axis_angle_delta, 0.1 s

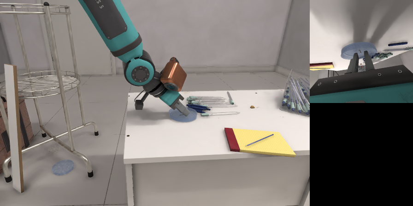R 851 -287 18, 62 -32 -72, 46 89 0, 18. Camera 304 -604 309, 72 58 -39, 63 -78 0

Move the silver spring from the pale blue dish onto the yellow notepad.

position: 0.0 0.0 -0.1; rotation: -0.42 -0.48 -0.77 0.7; gripper: 1.5
